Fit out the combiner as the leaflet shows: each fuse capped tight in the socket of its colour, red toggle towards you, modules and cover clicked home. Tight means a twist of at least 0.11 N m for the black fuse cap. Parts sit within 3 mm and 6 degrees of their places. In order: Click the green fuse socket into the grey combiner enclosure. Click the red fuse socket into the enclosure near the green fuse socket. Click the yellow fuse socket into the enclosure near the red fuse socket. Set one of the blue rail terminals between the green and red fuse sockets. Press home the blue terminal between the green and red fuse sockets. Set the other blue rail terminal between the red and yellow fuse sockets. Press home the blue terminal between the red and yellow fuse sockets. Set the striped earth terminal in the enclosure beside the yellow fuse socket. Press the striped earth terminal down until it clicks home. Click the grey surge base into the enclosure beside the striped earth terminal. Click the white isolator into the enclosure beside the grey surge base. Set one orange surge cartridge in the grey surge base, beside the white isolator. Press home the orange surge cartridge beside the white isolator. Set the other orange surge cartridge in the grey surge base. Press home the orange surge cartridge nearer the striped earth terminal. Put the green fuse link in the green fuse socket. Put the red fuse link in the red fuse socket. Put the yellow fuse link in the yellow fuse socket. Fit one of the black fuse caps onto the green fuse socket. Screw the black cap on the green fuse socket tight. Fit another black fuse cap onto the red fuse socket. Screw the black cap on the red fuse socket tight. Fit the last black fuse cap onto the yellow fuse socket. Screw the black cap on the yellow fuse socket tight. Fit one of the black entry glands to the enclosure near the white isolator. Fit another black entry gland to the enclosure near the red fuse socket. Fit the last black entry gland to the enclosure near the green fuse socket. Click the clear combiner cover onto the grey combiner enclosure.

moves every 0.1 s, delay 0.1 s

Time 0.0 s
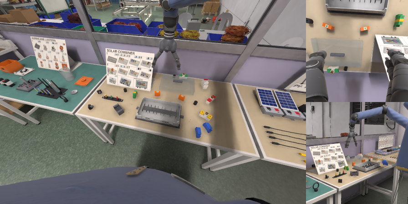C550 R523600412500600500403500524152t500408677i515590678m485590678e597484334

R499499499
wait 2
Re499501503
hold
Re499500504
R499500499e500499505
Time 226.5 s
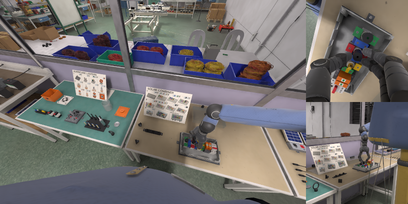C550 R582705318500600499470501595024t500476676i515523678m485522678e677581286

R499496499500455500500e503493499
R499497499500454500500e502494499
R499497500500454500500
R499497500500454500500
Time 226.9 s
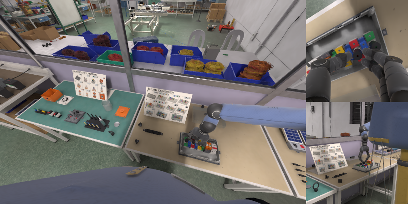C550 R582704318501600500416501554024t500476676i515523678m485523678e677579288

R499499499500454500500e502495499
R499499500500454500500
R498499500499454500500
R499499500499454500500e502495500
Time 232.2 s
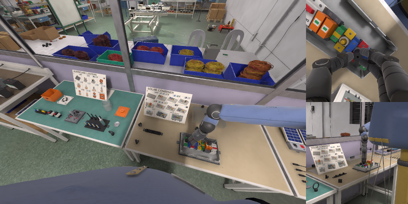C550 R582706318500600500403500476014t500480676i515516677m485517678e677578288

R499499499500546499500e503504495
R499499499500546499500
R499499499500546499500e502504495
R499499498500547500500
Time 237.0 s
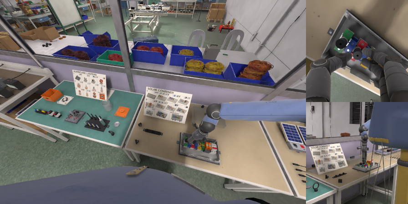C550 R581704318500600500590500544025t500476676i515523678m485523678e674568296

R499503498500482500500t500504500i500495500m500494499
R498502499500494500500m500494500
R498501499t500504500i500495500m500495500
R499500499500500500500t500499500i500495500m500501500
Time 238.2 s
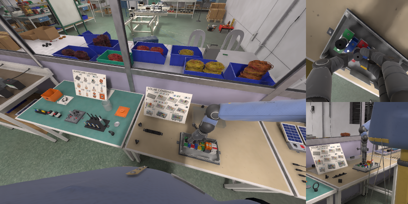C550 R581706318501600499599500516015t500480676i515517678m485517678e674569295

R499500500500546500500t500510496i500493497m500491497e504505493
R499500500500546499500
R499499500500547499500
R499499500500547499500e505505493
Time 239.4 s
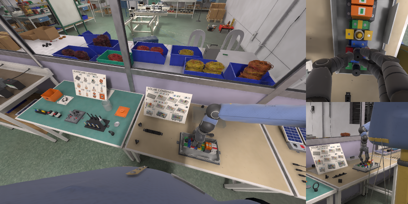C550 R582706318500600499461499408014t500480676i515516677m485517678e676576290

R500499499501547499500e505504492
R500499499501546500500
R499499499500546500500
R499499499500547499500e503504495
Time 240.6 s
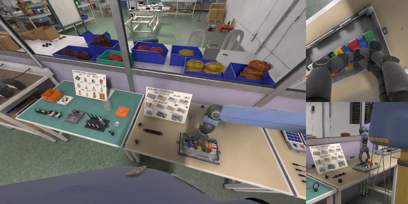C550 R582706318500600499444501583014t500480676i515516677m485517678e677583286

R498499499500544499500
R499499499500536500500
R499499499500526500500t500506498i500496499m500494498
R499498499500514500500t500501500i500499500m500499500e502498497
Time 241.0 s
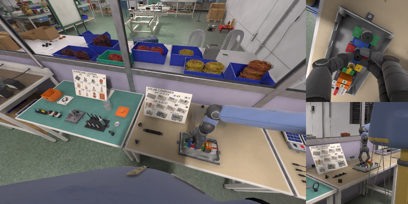C550 R582706317500600499495501600014t500480676i515517677m485517678e677585284

Rt500499500i500501500m500501500
Rt500498500i500502500m500502500
Rt500498500i500503500m500502500
hold
Rm500501500
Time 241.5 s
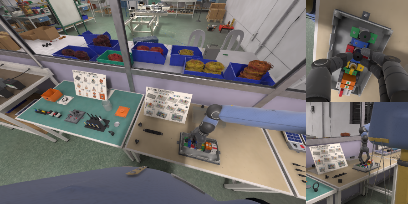C550 R582706317500600499499501600020t500477675i515520678m485520678e677584285

Rt500500499
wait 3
R499498500500488500500
R499497500500475500500
R499496500500464500500t500500501i500501500m500502500
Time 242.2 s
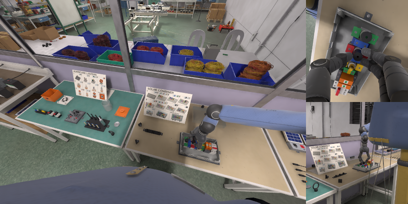C550 R582706317500600499481501598021t500477675i515520678m485520678e677584285

R499496500500457500500e502494500
R499496500500453500500t500499501i500502500m500502500e502492501
R499496499500452500500e502493500
R499497500500453500500e502494500
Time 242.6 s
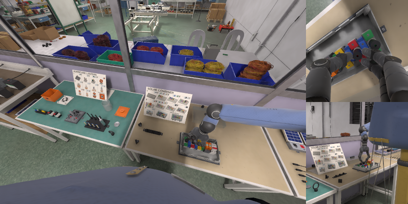C550 R582705318500600499422501563023t500477676i515522678m485522678e677581286

R499498500500453500500t500499500
R499499499500452500500
R499499500500452501500e502494498
R499499500500453500500i500501500
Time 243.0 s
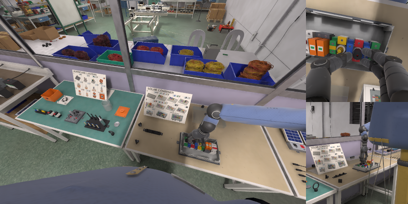C550 R582705318500600500400500494024t500476676i515522678m485522678e677579287

R498498500500453500500
R498499499499452500500e501496501
R499499500500452500500
R499498500500453500500e502494500
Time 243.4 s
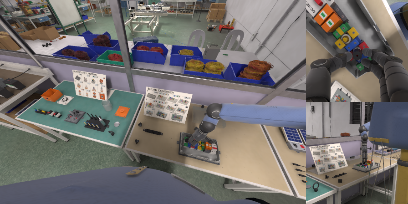C550 R582704318500600500429500429024t500476676i515523678m485522678e676577289

R499498499500453500500
R498499500500452500500e501494501
R498499500500452501500
R498498500500453500500
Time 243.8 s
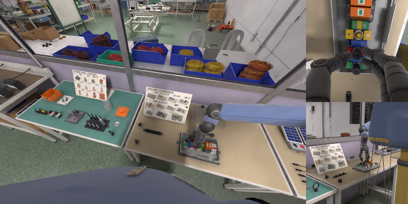C550 R582705318500600500495500400025t500476676i515523678m485522678e676575290

R499499498500453500500e500495501
R498499499500452500500
R498499500500452500500
R498500499499456500500e501495501
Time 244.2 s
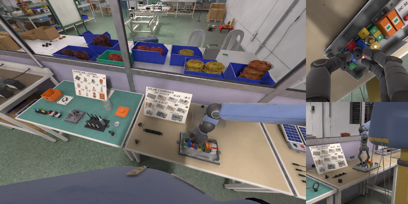C550 R581704318501600500563499422025t500476676i515523678m485522678e675573292

R498501499499464500500
R498502499500474500500t500504500i500496500m500495500
R499503499500487500500
Rt500504500i500496500m500495500
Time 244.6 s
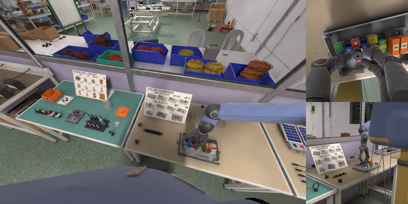C550 R581706318501600499588499453019t500478676i515521678m485519678e674573293

R499500499t500499500i500496500m500495500
Ri500496500m500499500
Rt500501500i500501500
Rt500509498i500496499m500495498
R498499500501504500500t500516494i500491496m500489495
R499499500501514500500t500517493i500488495m500487495
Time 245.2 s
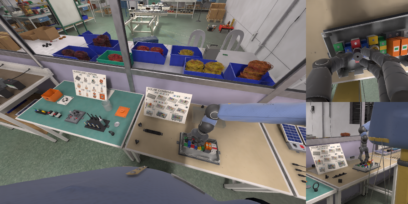C550 R581707318501600500587499451015t500480676i515518678m485517678e674573293

R500500500500526500500i500488496m500485495e503502495
R500499500500538500500t500516494
R499499500500545500500t500518492i500488496m500484494
R500499500500547500500t500520491i500486495m500482493e502505493
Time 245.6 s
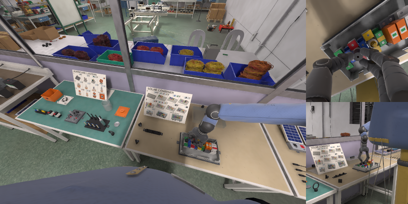C550 R581706318500600499550499413013t500481676i515517677m485517678e675575291

R500499499500548499500t500521490i500485494m500481492
R499499499500547499500
R499499499500547499500e504506493
R500499499501548499500
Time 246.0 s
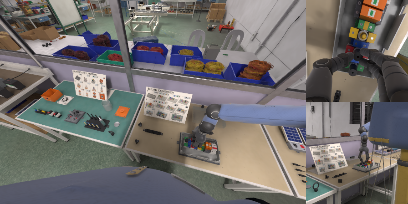C550 R582706318500600499480499402013t500481676i515516677m485516678e676577290

R500499499501548499500e503503494
R500499499500548500500
R499499499500547500500
R499499498500544499500e503505494
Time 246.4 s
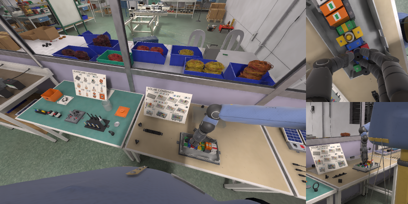C550 R582706318500600499419499441013t500481676i515516677m485516678e677579288

R499499499500536499500
R499499499500528499500
R499499499500523499500
R499499499500522500500e502500496
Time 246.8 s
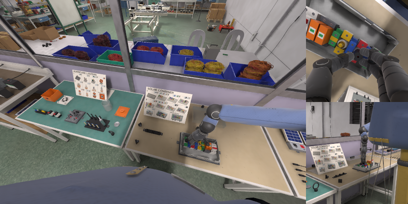C550 R582707318500600499401500484013t500481676i515516677m485516678e677581287

R499499499500521500500
R499499499500521499500
R499499499500521499500
R499499499501521500500
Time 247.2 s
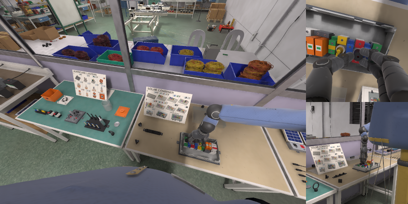C550 R582706318500600499401500517013t500481676i515516677m485516678e677581286

R499499499501521500500
R499499499500519499500e502500498
R499499499500500500500
hold
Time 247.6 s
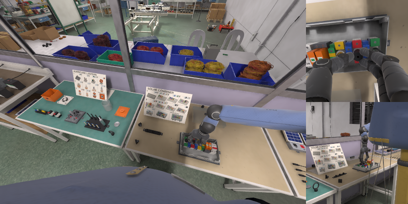C550 R582707318500600500406500534013t500481676i515516677m485516678e677582285

hold
hold
hold
R499499500500501499500
R499500500500508499500
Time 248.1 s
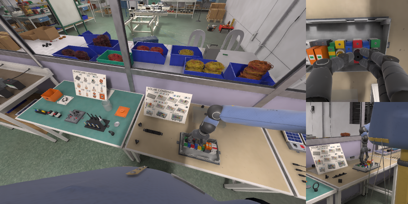C550 R582707318500600500405500532013t500481676i515516677m485516678e677582285

R498501500499515499500
R499501500499518499500
R499501500500517499500
R499501499500515499500
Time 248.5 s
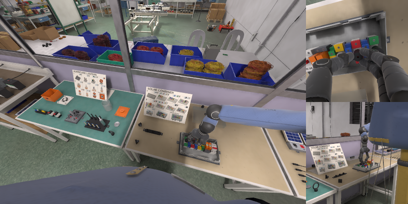C550 R582707318501600499416501554012t500481676i515516677m485516678e677583286

R499501499500513500500
R499501499500508500500
hold
hold
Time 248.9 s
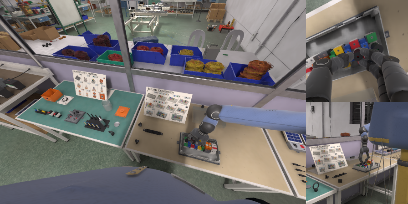C550 R582707318500600499422501563012t500481676i515516677m485515677e677584285

R498499499t500516494i500489496m500487495
R499498500t500505498i500496499m500495499
Rt500499500i500501500m500501500
Rt500498500i500502500m500502500
Rt500498500i500503500m500503500
Ri500502500
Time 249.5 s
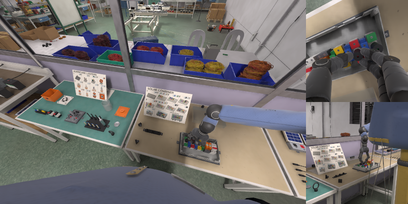C550 R582707318500600499423501563018t500478676i515519677m485518678e677584285

R498497499
R498492499
R500486502t500497500i500503500m500504500
R507485514500499500500t500489500i500512500m500513500
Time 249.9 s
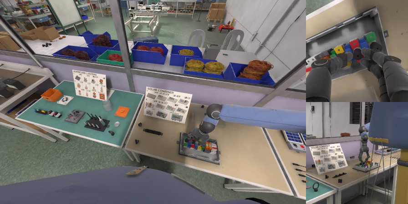C550 R582704318500600499423501563020t500477676i515521677m485520678e677582285

R515486528500497500500t500489500m500513500e503484499
R522491542500496500500
R526496549500494500500i500504501
R528499552500493500500t500498501
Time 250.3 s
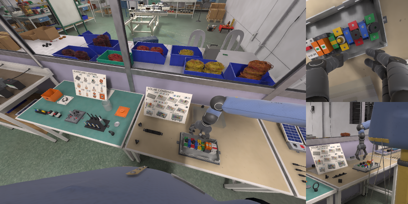C550 R592700335500600499419501558043t500467676i515532678m485532678e678577286

R528499552501493500500i500501500e497492507
R528498552501492499500t500499500e495492511
R528497552501491499500e494492513
R527498552501491500500
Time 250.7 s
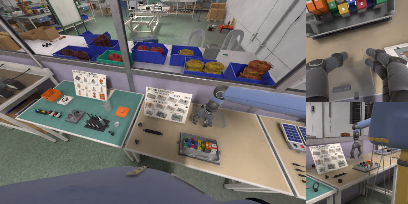C550 R604700358500600499412501548045t500466677i515532678m485533678e676573291

R528498552501491500500
R527498552501492499500
R527498552502492499500e486496521
R527498551502492499500e484495523
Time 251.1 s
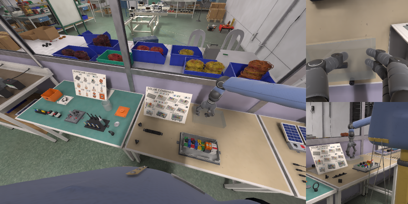C550 R617700382500600499407500536045t500465676i515532678m485533678e670571299

R528498551501492499500e481498525
R528498552501493499500e477500529
R527500551501494499500e474502530
R524505545501496499500e472506529
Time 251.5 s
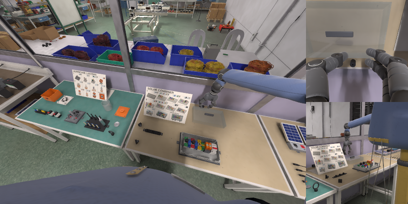C550 R630700405500600499403500525045t500465676i515532678m485533678e661570311

R519509537501498499500
R512512523
R504512509
R501506501
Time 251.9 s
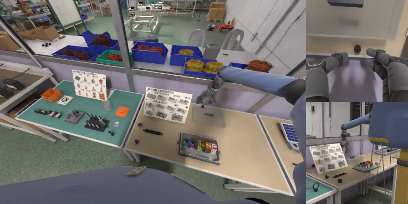C550 R636706416500600499403500524045t500465676i515532678m485533678e653574318

R499501499
hold
hold
hold
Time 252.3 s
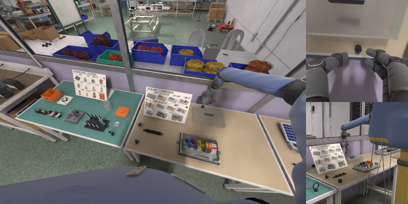C550 R636706416500600500403500524045t500465676i515532678m485533678e652574319

hold
R498504498
R498511498t500504500i500496500m500496500
R498520498501500500500m500495500
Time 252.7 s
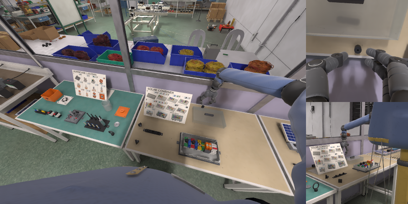C550 R636709416500600500403500524044t500466676i515532678m485532678e652576319

R499525498t500504500i500496500m500495500
R499522498t500501500i500499500m500499500
R499514499t500504499i500497499m500497499
R499505499t500501500i500499500m500499500
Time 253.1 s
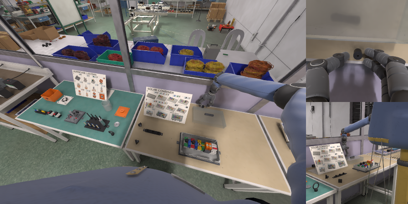C550 R635719416500600500403500524036t500470676i515528678m485528678e649582319

R499500499t500504499i500497499m500496499
Rt500500501i500500501m500500501
Rt500502500i500499500m500498500
Rt500501501i500499501m500498501
Rt500510500i500490500m500489500
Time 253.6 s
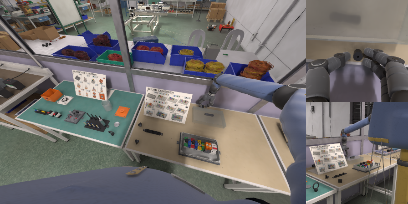C550 R636720416500600500403500524031t500473676i515527678m485525678e649582319

Rt500511500i500489500m500489500
Rt500510500i500489500m500494500
Rt500499500i500495500m500499499
Rt500503498i500499499m500496498
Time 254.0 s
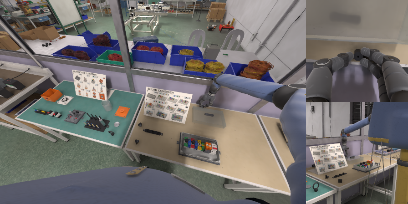C550 R636720416500600500403500524017t500480677i515518679m485519679e650582319

Rt500507497i500497498m500493497
Rt500509497
hold
Ri500496498
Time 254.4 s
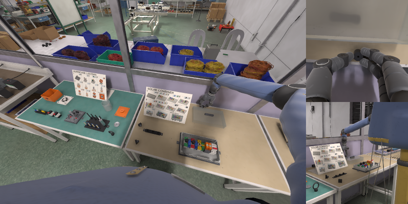C550 R636720416500600500403500524015t500481676i515519678m485518678e649582319

Ri500495498m500493498
hold
hold
R499492499
